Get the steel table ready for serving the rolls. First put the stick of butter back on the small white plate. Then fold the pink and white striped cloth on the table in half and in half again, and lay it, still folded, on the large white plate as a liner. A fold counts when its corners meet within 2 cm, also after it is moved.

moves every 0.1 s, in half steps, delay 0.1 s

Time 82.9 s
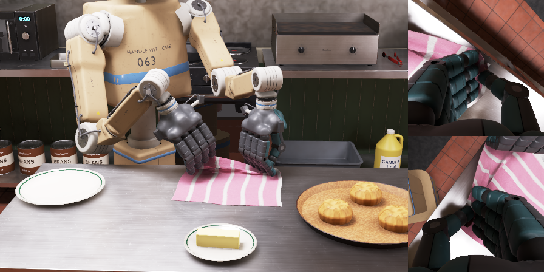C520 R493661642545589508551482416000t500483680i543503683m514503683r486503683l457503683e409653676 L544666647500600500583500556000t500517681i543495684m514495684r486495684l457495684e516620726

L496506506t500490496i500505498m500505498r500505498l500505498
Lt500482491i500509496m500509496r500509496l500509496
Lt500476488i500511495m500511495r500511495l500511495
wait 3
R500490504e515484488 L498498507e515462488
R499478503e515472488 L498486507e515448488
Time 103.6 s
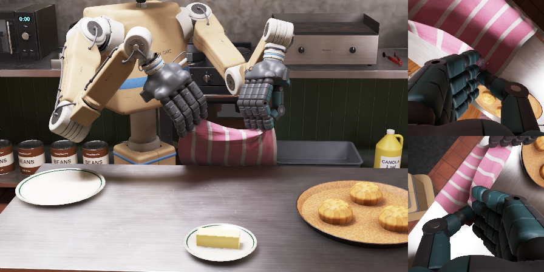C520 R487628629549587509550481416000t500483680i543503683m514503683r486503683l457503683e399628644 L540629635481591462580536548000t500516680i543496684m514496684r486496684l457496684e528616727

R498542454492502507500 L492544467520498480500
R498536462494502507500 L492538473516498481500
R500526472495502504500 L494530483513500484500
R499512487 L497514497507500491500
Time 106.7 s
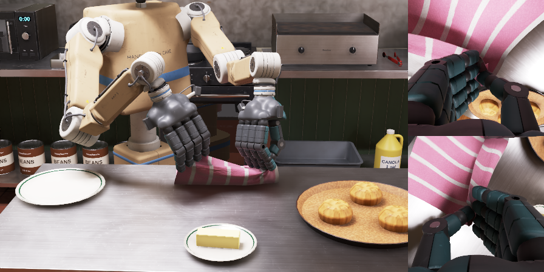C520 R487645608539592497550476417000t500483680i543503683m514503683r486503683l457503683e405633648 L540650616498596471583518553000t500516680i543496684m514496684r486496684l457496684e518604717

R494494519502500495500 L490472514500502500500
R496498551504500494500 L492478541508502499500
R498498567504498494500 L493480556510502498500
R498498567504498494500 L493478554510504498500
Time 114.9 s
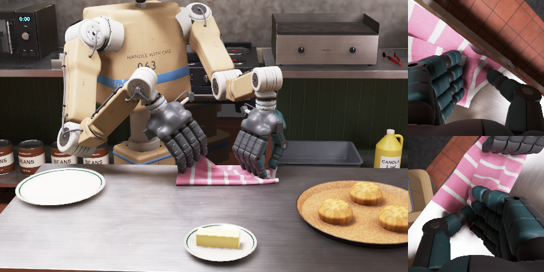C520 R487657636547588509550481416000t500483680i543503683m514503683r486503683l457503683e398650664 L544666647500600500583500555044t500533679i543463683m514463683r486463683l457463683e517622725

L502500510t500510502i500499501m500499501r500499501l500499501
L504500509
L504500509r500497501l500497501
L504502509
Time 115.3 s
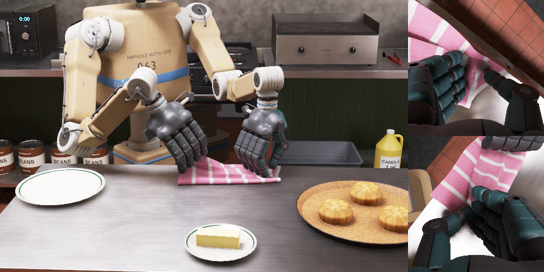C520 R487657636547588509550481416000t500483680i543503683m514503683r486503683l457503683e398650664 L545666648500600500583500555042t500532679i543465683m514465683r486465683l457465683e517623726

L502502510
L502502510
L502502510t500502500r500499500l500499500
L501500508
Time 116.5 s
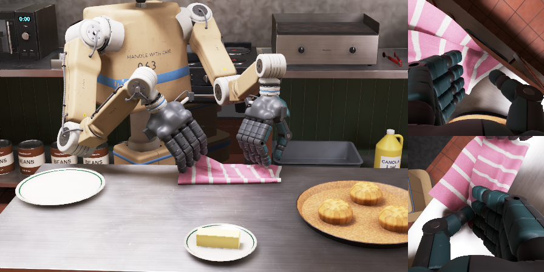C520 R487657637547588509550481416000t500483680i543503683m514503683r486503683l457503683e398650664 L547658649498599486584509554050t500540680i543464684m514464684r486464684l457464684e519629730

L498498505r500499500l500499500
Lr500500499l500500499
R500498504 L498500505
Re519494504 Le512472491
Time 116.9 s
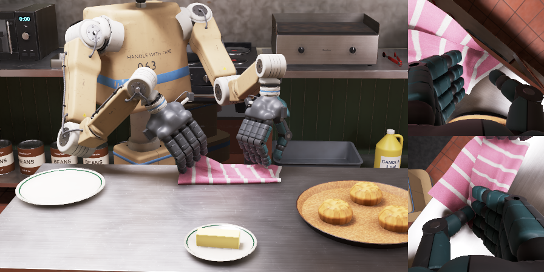C520 R487657636547588509550481416000t500483680i543503683m514503683r486503683l457503683e398650664 L547658649498599486583509554050t500540680i543464684m514464684r486464684l457464684e519628730

Re517490506 Le511468494
Re517486511 L498500505e509466495
R499500503e518486513 Le509464495
Re518482513 Le509460495
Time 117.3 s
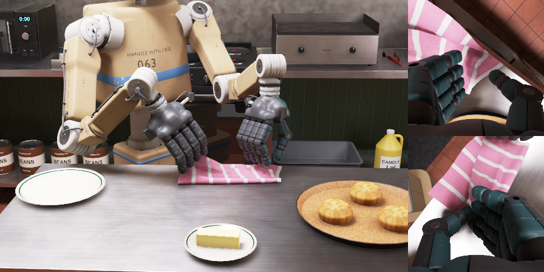C520 R487657637547588509550481416000t500483680i543503683m514503683r486503683l457503683e397648666 L547659649498599487583509554050t500540680i543464683m514464683r486464683l457464683e518627731

R501500502e516478515 Le509456495
Re515474518 Le507452497
Re515472518 Le507450497
Re515472518 L498500505e509448495
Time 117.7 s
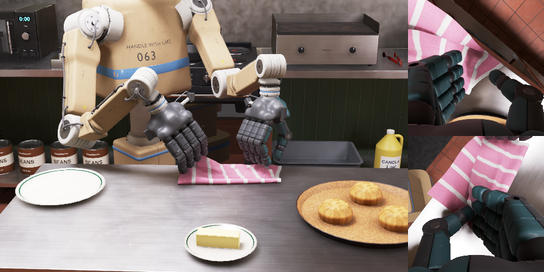C520 R487657636547588509550481416000t500483680i543503683m514503683r486503683l457503683e397645671 L547659649498599487583509554050t500540680i543464683m514464683r486464683l457464683e517622732

Re516470515 Le511448494
Re516468515 L498500505e511448494
Re516466513 Le511446494
Re517464511 L496498506e512444491
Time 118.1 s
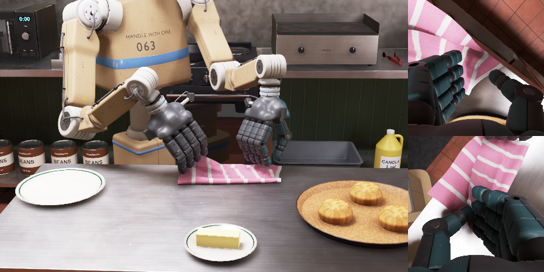C520 R487658637547588509551482416000t500483680i543503683m514503683r486503683l457503683e397639676 L547659649498599487583509554050t500540680i543464683m514464683r486464683l457464683e515616734

R499498503e517464511 Le514442491
Re518464508 Le514440491
Re517462506 Le515438488
R501498502e519464506 Le517440487
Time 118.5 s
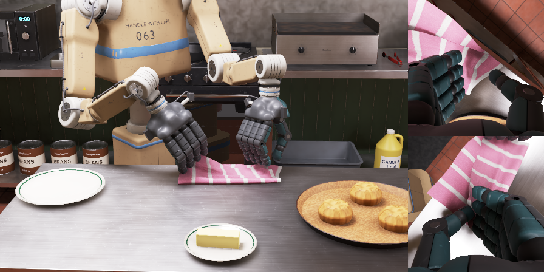C520 R487657636547588509551481416000t500483680i543503683m514503683r486503683l457503683e396633681 L546659649498599487583509555050t500540680i543464683m514464683r486464683l457464683e514609736

R501496502e520468501 L496496506e518444487
Re518472497 Le520448484
Re518476495 Le520452484
hold
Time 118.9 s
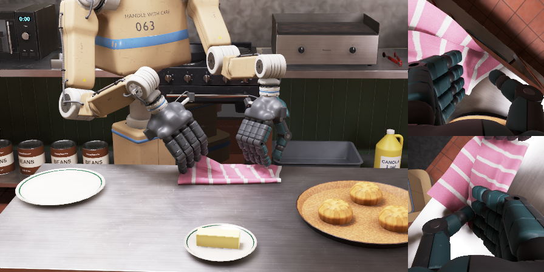C520 R487657636547588509551482416000t500483680i543503683m514503683r486503683l457503683e396627685 L546659649498599487583509555050t500540680i543464683m514464683r486464683l457464683e513603737

R500496504e519484488 Le521460481
hold
hold
hold
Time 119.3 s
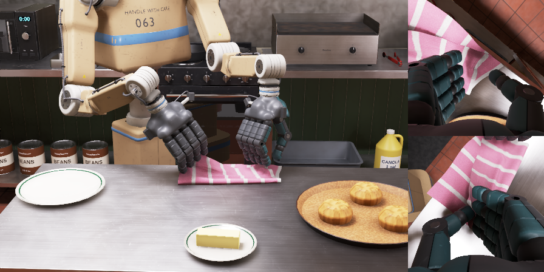C520 R487657636547588509550481416000t500483680i543503683m514503683r486503683l457503683e396625686 L546658649498599486583509555050t500540680i543464683m514464683r486464683l457464683e513601737

hold
R503502501497500510500 L494496496493502503500
R504506500494500519500 L491496486483502506500
R507508502495500526500 L490498480478500510500
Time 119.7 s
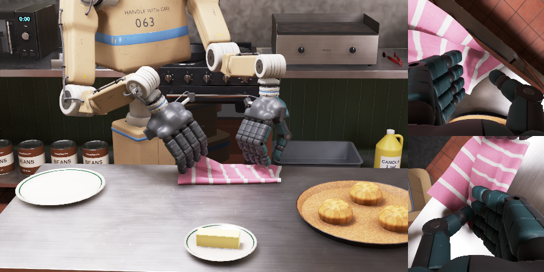C520 R486658636545589508551482416000t500483680i543503683m514503683r486503683l457503683e398625686 L546658648497599484584511554050t500540680i543464683m514464683r486464683l457464683e513601737

R508512503494500530500 L489500476475500512500
R508514503493500533500 L488498473472500511500
R507512502493502533500 L485500471472502511500
R505512502492502531500 L486498473474502510500
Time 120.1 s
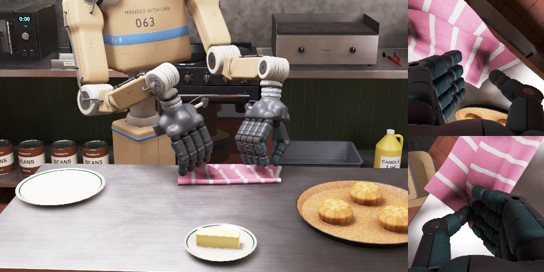C520 R488661636525597505554490416000t500483680i543503683m514503683r486503683l457503683e412624688 L544659642490594467582527551050t500540680i543464683m514464683r486464683l457464683e513605741

R505512502494500528500 L487502477476500511500
R505516502496500523500 L487506482480500510500
R503518503496500519500 L489514489485500506500
R501518504 L492516497
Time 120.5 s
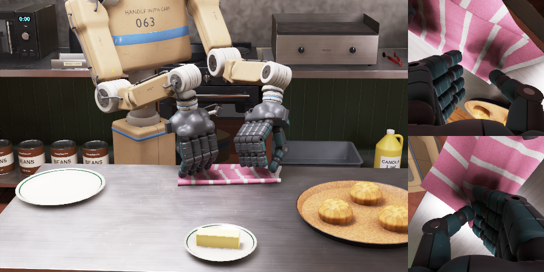C520 R489664635505600501555498416000t500483680i543503683m514503683r486503683l457503683e425622690 L542659635483586451579541545050t500540680i543464683m514464683r486464683l457464683e514607744

R500514504 L495514504496502501500
hold
R500502504 L494504507
Lt500501501
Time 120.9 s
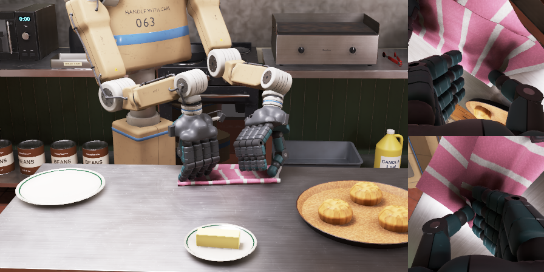C520 R489667635500600500555500416000t500483680i543503683m514503683r486503683l457503683e427621691 L542662634482584448579544543049t500539680i543464683m514464683r486464683l457464683e514608745

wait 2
R500500504 Lt500502501
R499502503 L493500505t500503501
R494502496 L489500498
R488502490 L482502492t500503501
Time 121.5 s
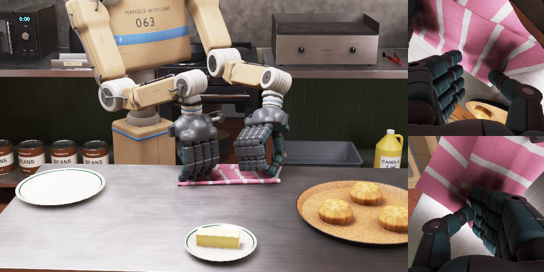C520 R489668635500600500555500416000t500483680i543503683m514503683r486503683l457503683e427621691 L541662634482584448579544543048t500538680i543464683m514464683r486464683l457464683e514607745

R480502482 L475502486t500503501
R474502478 L470502483
R474502478 L470502482t500503501
R477502479 L471502481
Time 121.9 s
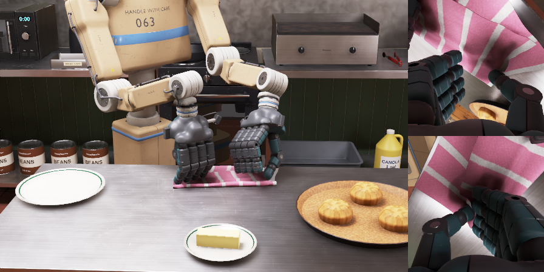C520 R485668631500600500555500416000t500483680i543503683m514503683r486503683l457503683e424621687 L538662629482584448579544543049t500539681i543464683m514464683r486464683l457464683e512605742

R480502482 L473502485t500503500
R482502486 L478502491
R489502493 L485502499t500503500
L489502506
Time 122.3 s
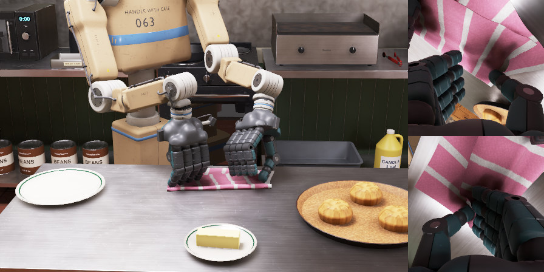C520 R481668626500600500555500416000t500483680i543503683m514503683r486503683l457503683e420620684 L534662624482584448579543543050t500539680i543464683m514464683r486464683l457464683e511603738

hold
hold
R499488509 L493492509
R499472515 L492482512
R504460526 L491472521505502502500
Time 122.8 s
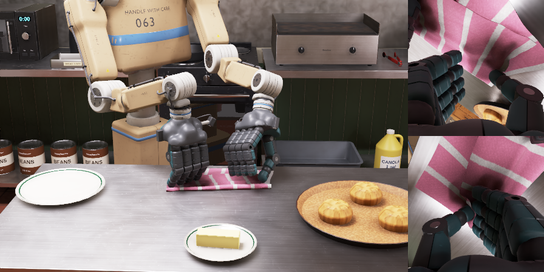C520 R481667626500600500555500416000t500483680i543503683m514503683r486503683l457503683e420620683 L534661625482584448579544543050t500540680i543464683m514464683r486464683l457464683e511603738

R506460538 L489472532510502503500t500499500
R510474550 L487482545519504504500
R514492559 L483494556526506505500t500498500
R512506560 L484502555526506505500
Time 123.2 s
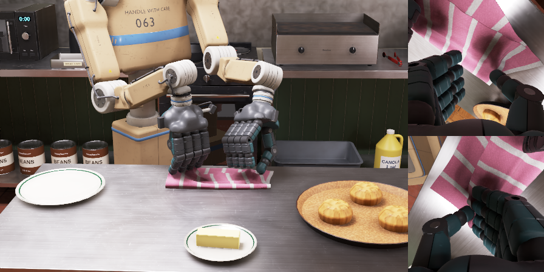C520 R482659633501600500555499416000t500483680i543503683m514503683r486503683l457503683e422622688 L532657630480587455579542546051t500541681i543464683m514464683r486464683l457464683e510604739

R510514554 L487508550523504504500
R507518542 L491508538516504503500
R507518529 L492506524511504500500
R502512516 L495504515
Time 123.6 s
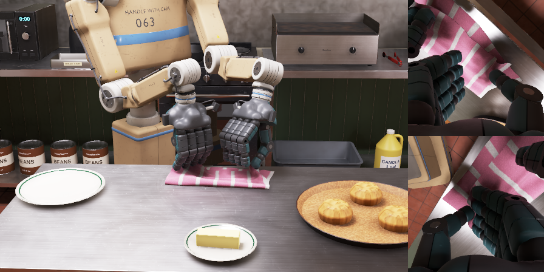C520 R485662644501600500555499416000t500483680i543503683m514503683r486503683l457503683e426624700 L530658640476592470579537550050t500540681i543464683m514464683r486464683l457464683e510603739

hold
R500498504
hold
hold
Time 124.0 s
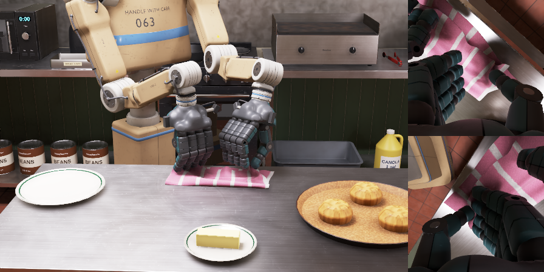C520 R485664646500600500555500416000t500483680i543503683m514503683r486503683l457503683e426625702 L530659641476593473579535550050t500540681i543464683m514464683r486464683l457464683e510603738

hold
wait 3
R502500512501500497500 L498498511496508501500
R505502518504500494500 L499498515491514504500
R504502522506498493500 L501496521487518505500
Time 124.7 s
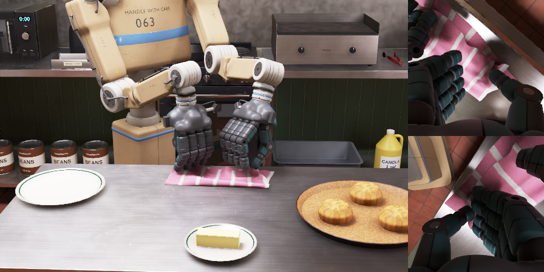C520 R485664647502600501555500416000t500483680i543503683m514503683r486503683l457503683e426625702 L530659642474592472581537547050t500540681i543464683m514464683r486464683l457464683e511603739

R502502523508498493500 L503494520487520505500
R503504520508500493500 L503496518489520504500
R502504516506500493500 L501498515491516504500
L497498510494508502500
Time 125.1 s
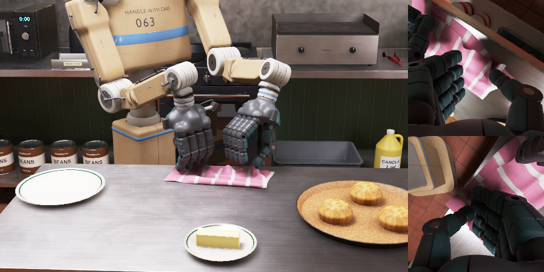C520 R486665651507600506555501417000t500483680i543503683m514503683r486503683l457503683e424626703 L531659645467589468585543531050t500540681i543464683m514464683r486464683l457464683e513606743

hold
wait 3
L498498505
R501502504 L498502507
R500506504 L499510509
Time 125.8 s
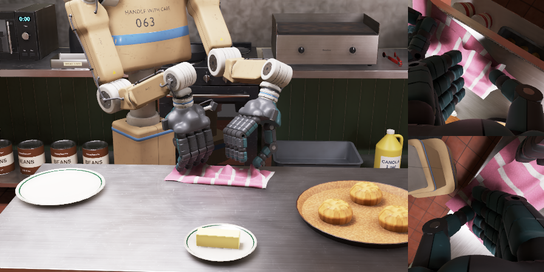C520 R486665651508599507555502417000t500483680i543503683m514503683r486503683l457503683e423626703 L531659645466588467585544529050t500540681i543464683m514464683r486464683l457464683e514607744

R500508504 L499514509
R500508504 L498514507
R499506503497500499500 L496508506498502501500
R496502500496502500500 L493502505
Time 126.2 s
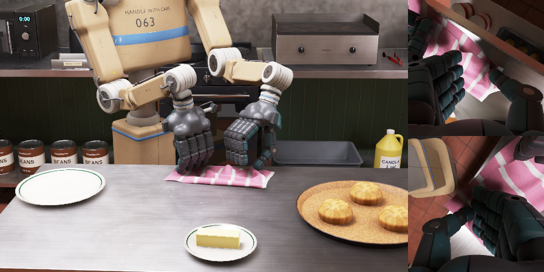C520 R486667651508599507555502417000t500483680i543503683m514503683r486503683l457503683e423626703 L532662646466588467585544529050t500540681i543464683m514464683r486464683l457464683e514607744

R492504495494506502500 L489500504498504501500
R488504490493508503500 L484500504496506501500
R484504487491508504500 L482500503495506504500
R484506485488510502500 L480500503493508505500t500501500
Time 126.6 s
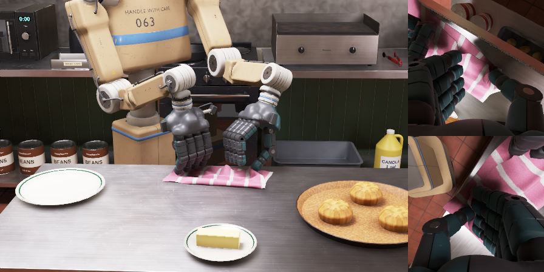C520 R485667649507600503552499415000t500483680i543503683m514503683r486503683l457503683e422626705 L530662646465587466586545526049t500539680i543464683m514464683r486464683l457464683e514607745

R482506481488510502500 L478500504493508503500
R482504481494510502500 L478498504493508503500
R481504479498512501500 L477500502493508505500t500502500
R481504479500510500500 L479500501493508505500
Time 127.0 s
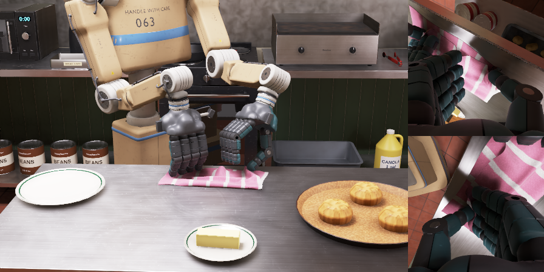C520 R481667644505600495546494411000t500483680i543503683m514503683r486503683l457503683e421627705 L527661646461585464586547520049t500538680i543464683m514464683r486464683l457464683e512609746

R483504483500508500500 L480500503494506502500
R485504484500508500500 L482500505494506502500t500503500
R489504487500508500500 L484500504494506502500
R491504493 L489500504
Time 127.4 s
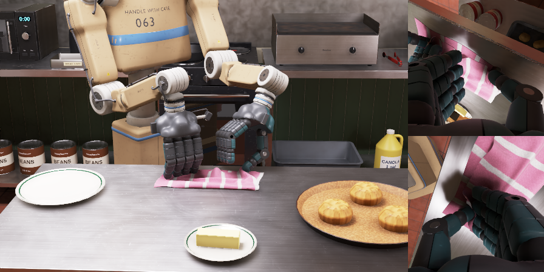C520 R478667640505600495539494408000t500483680i543503683m514503683r486503683l457503683e417627700 L523661645458583462586550513049t500538680i543464683m514464683r486464683l457464683e511610747

R495504498497502499500 Lt500503501
L495500504
R497504503500502500500
hold
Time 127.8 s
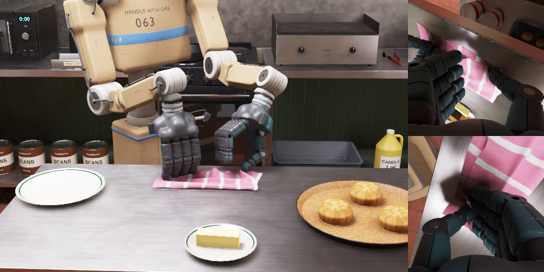C520 R477667638505600495537493407000t500483680i543503683m514503683r486503683l457503683e416627699 L522661645457582462586550511050t500539680i543464683m514464683r486464683l457464683e511610747

R499504503
hold
L500500504
L503500501501498502500
